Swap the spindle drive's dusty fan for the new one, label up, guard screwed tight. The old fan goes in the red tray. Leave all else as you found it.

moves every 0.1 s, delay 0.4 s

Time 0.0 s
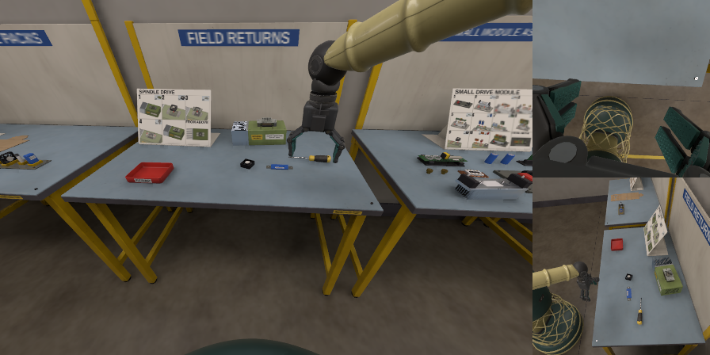C537 R533570368501600500595499470112e593471272

hold
B504500504
B514500514
B526501526
R499502503 B538501539
B548502548
B556503556
R499501502 B561503561
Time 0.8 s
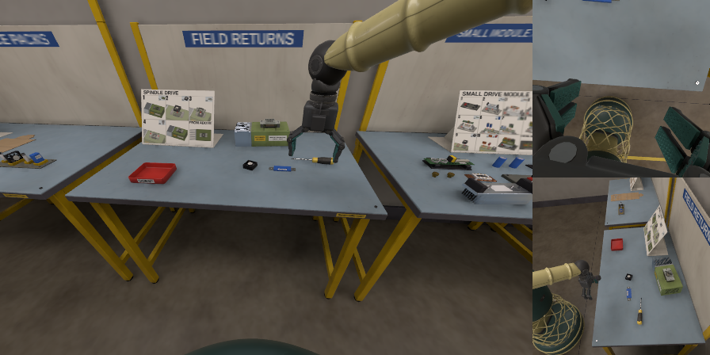C537 R534569368500600500595500470112e594471270

B562503561
R499500500 B560503560
B556503556
B548502547
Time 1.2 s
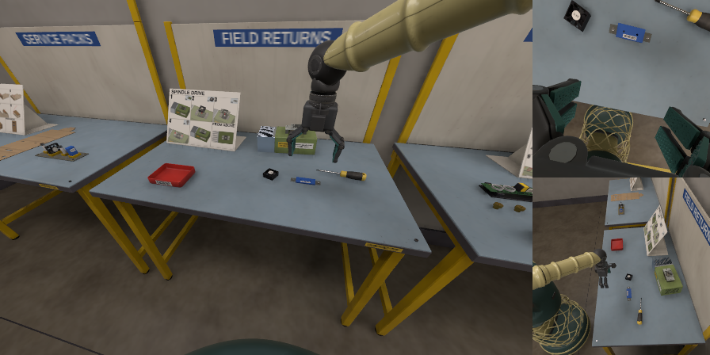C537 R533570368500600500595500470112e593471267

B537502536
R500498497 B524501524
B511501510
R501498497
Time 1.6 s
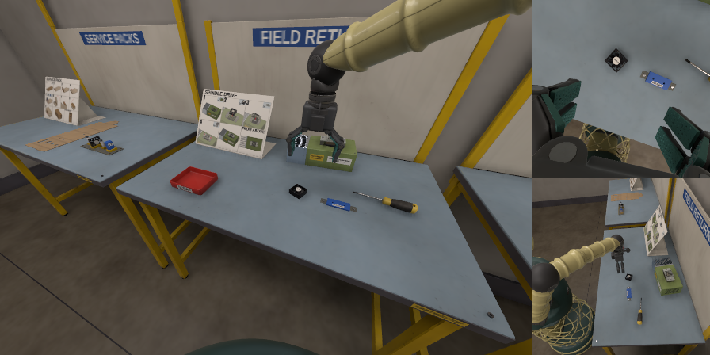C537 R533570368501600500595499470112e593471268

hold
hold
R500501501
hold
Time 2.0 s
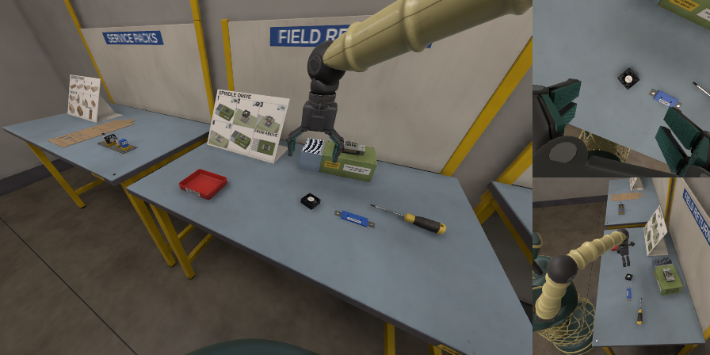C537 R533570368501600500595499470112e593471272

hold
hold
R510502497499506501460 B500500500
R521505494498513501460
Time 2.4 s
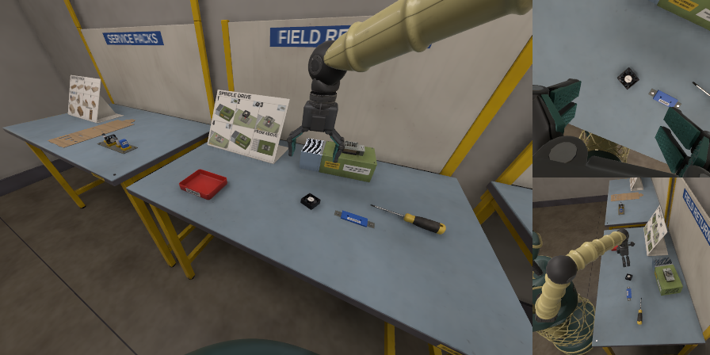C537 R533570368501600500595499470112e593471272

R535509491497520502460
R544511488495525503465e520501485
R550512486493529505500e527503484
R554514485493531506500e529505483
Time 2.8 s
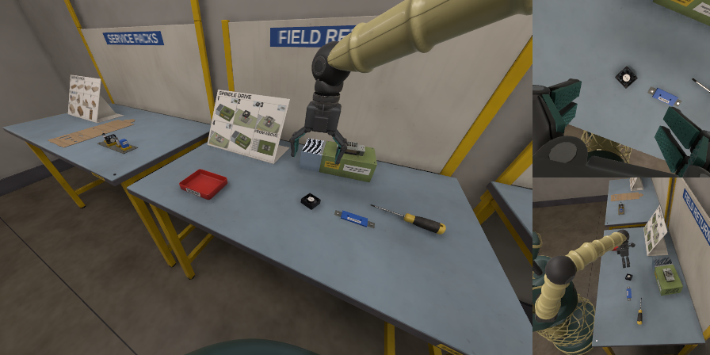C537 R537570367500600499593500464106e594471271

R554514485493532507500e532507481
R554513485493531509500e536511479
R554513486493531512500e541514477
R554514486494532514500e545518473
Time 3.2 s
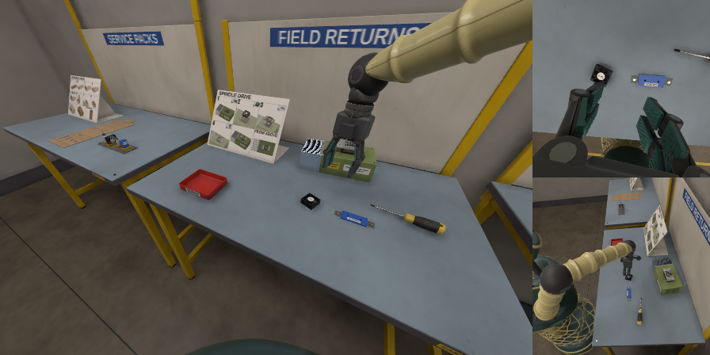C537 R556576362492599493572501431062e602471265

R553513486496531516500e548521467
R553513486498531517500e551526460
R554513486500531519500
R553513487502531520500
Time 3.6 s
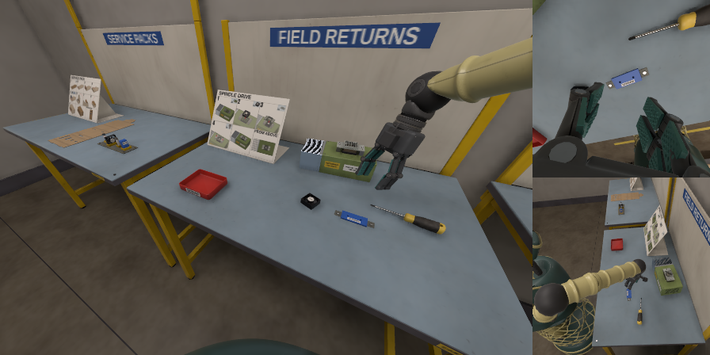C537 R580581355471595491531501405062e618475255

R550512487504530520500
R545511489506527518500e544544442
R534508492506520514500
R523506495505513509500
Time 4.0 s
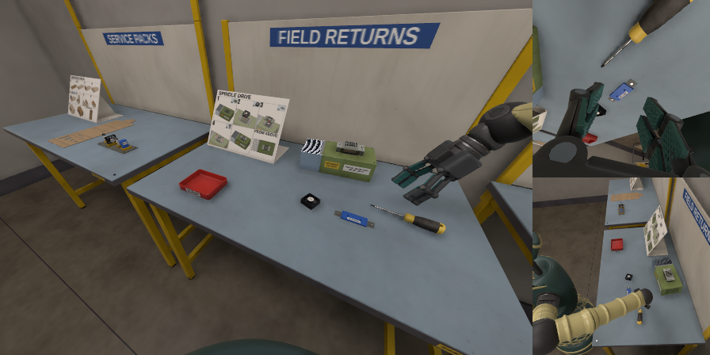C537 R603587349446583510484501401062e641487238

R510502498503507504500
hold
hold
hold
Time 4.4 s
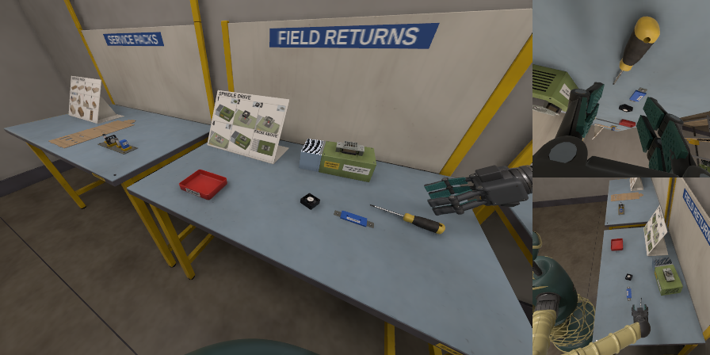C537 R620592345435566537450500413062e659505215

R501509499500501500500
R500519499500503500500
R499526500500504500500
R498528499500504500500e507511502
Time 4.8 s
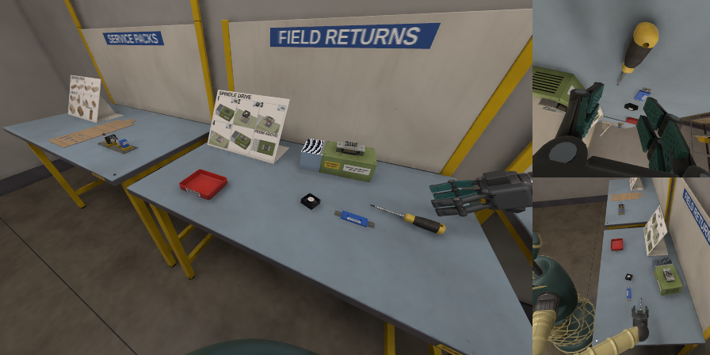C537 R622592345435564541447500415062e662508210

R499525499500503500500e507511502
R500519499e505508503
R499514500e504506504
R499513500e503506504
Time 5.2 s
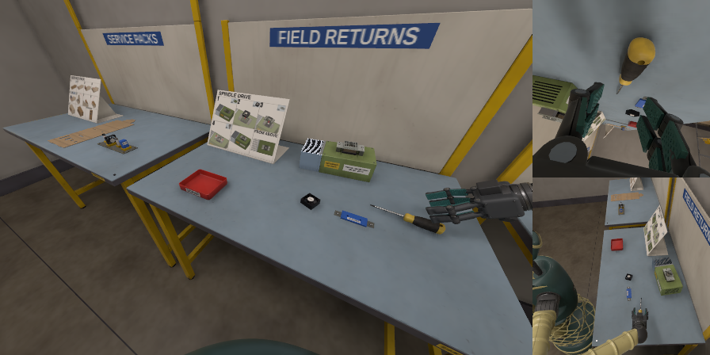C537 R622600345437564544443500418062e663510211

R500513500e504507503
R500513500e504506503
R499507500e502503502
hold
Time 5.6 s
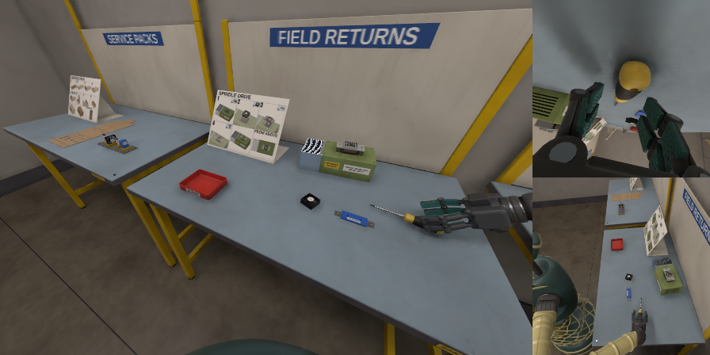C537 R622609344437564545442500419062e666515213

hold
R499500500500501499460
R499500500500501500460
R500500501500500500460
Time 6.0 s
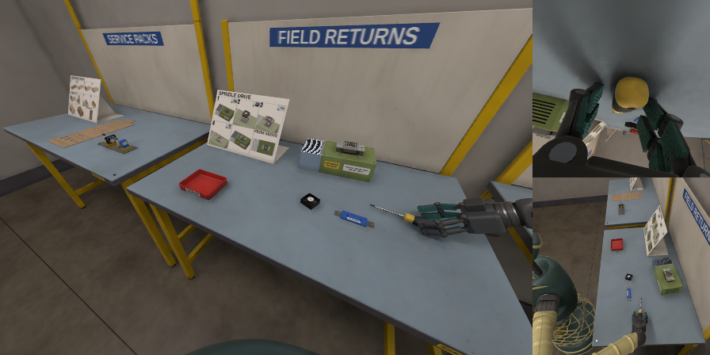C537 R622613344438564545442500419062e667517214

R500501501500500500480
hold
hold
hold
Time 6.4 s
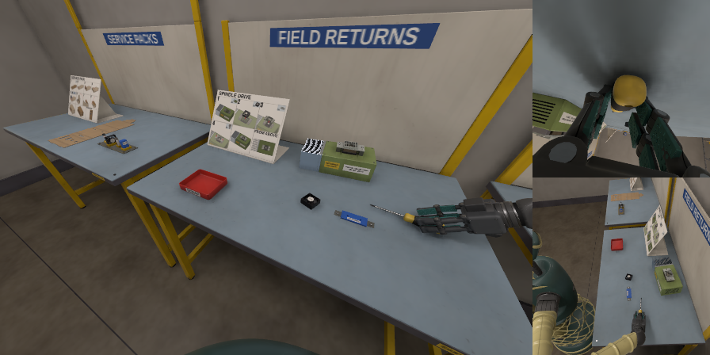C537 R622612344438564545441500419032e667516214

hold
R499489502499500499500
R498476504498499497500e488479502
R495464511493496490500e477464516
R491460519489493483500e467454532
R489463525486492478500e462454543
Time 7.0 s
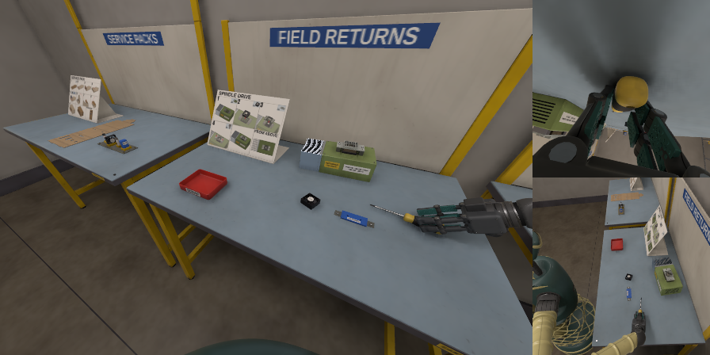C537 R622612344438564545441500419032e667516214

R489468525486491476500e463463546
R490473525487491476500e466472547
R490476526488491476500e469479547
R490478527489491476500e469484547
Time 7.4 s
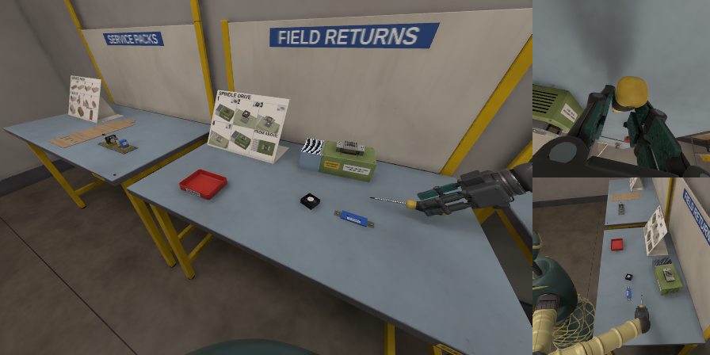C537 R620597350448579532447500415032e657502221

R491480527490491476500e459480547
R490482527491491475500e445474548
R489482528492491474500e436473547
R489484528493490473500e433477546
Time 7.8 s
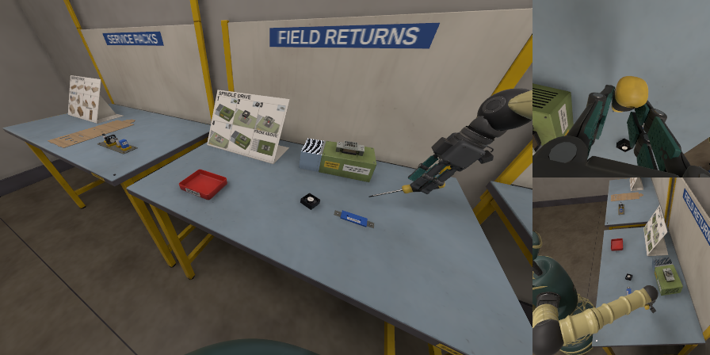C537 R616586361478597509459500409032e642489241

R490487528493490473500e432483543
R490491529494490473500e432490542
R489496529495490473500e434495539
R491505523497492479500e442498532
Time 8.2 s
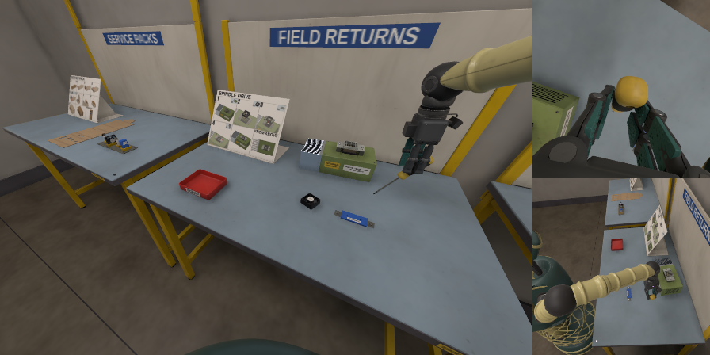C537 R612578373515599496472500404032e621479261

R495514514499495487500e458501523
R499517506500497494500e479504514
R501516501e494504508
R500509500e500502504
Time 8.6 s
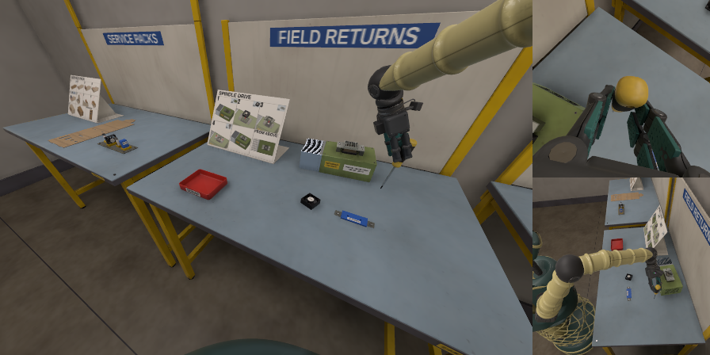C537 R608575385552585492486499401032e593475280

R499504500
hold
hold
R501504499501500508500
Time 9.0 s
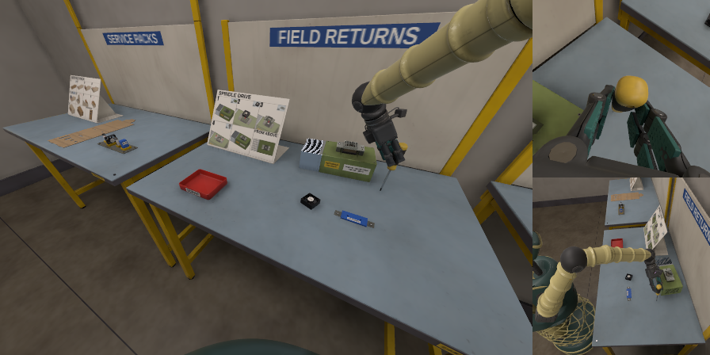C537 R607581388559580494490500401032e581476287

R501504499502500515500
R502503499502500519500
R502504499501500519500e548510487
R501504500501500519500e549513488
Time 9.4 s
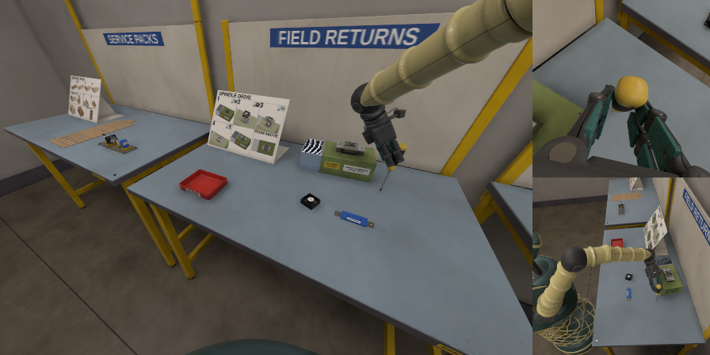C537 R607581388559580494490500401032e581476288

R502504499501500520500
R502504499501500520500
R502504499500500519500
R502504499500500519500
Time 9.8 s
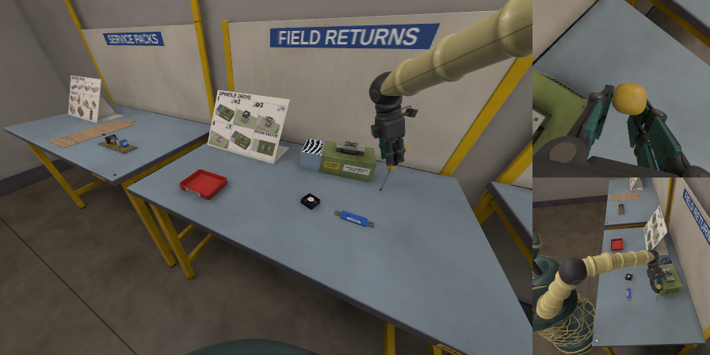C537 R607581388539592497490501401032e595477282

R502504499501500518500e540522491
R502504499500501512500e528517495
Re513509499
hold
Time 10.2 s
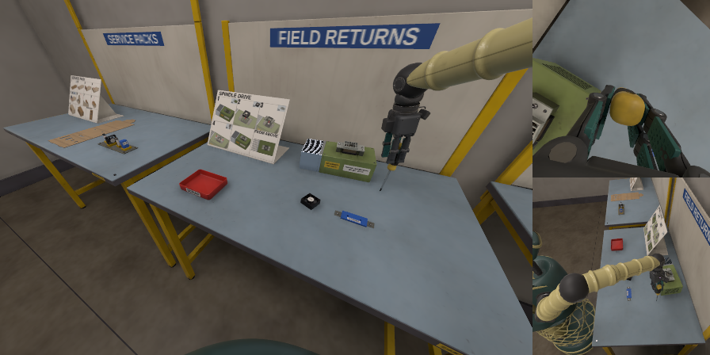C537 R608580388514599500490501401031e612482276

hold
R499493499
R499478501499501502500
R498459508500507501500e490492499
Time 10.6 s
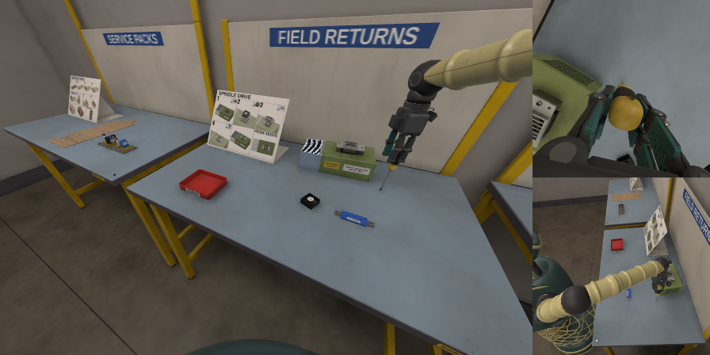C537 R608579388502600500489501401031e622487274

R496447516500514500500e481489505
R494446526500523500500e469490517
R492452536500532500500e461494528
R490460546500541499500e455502540
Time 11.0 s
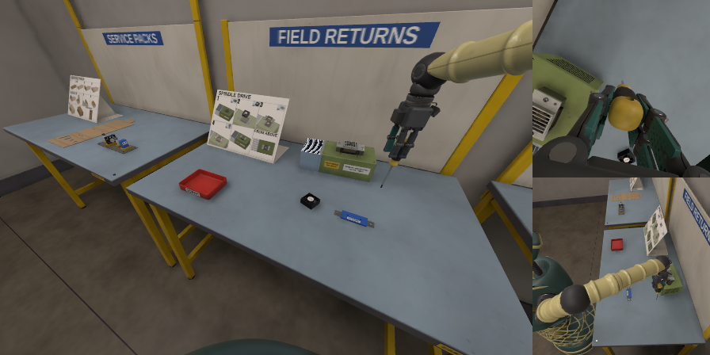C537 R608573388500600500487500401031e621486273

R489468552500546499500e453511549
R488481554500547500500e455522553
R489492551500545500500e461529552
R492504537500534499500e474526538
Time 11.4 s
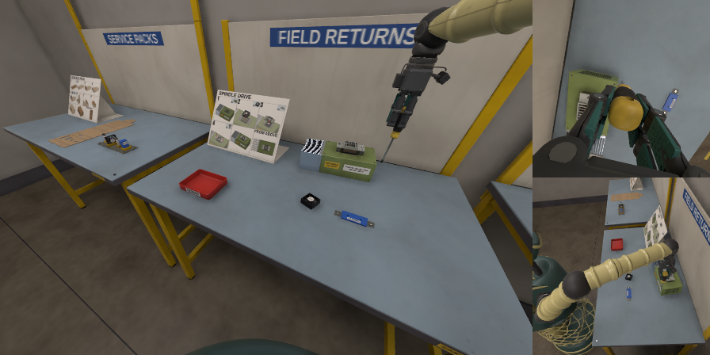C537 R606551401499600500449499414031e610483279

R495512522501520499500
R499509509501509499500
R500503502
hold
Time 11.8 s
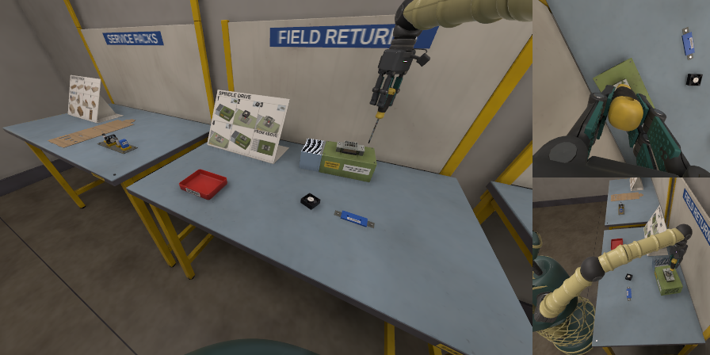C537 R601543423499600499407499464031e591492302

hold
R499504498
R497509496
R498510497
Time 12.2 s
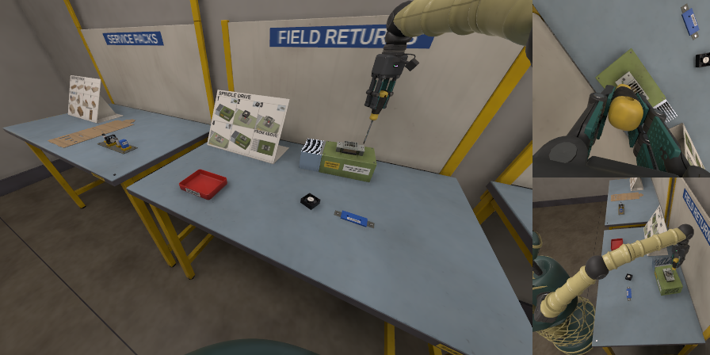C537 R600547427500600500403500476031e587496308

R499508499
R500506500
hold
hold
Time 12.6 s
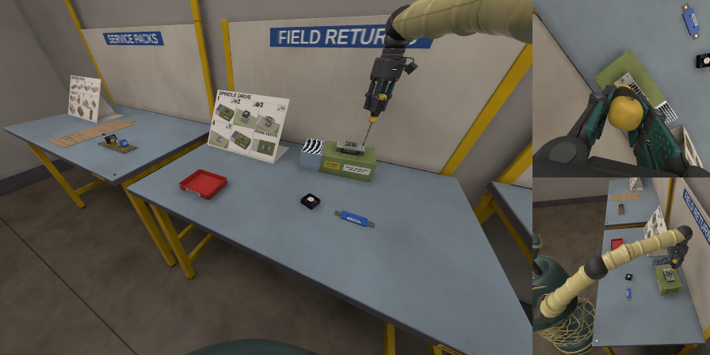C537 R599549426500600500403500476031e588495307

hold
R498505500500477500500
R497505499500453500500e515505498
R497505498500444501500e520506498
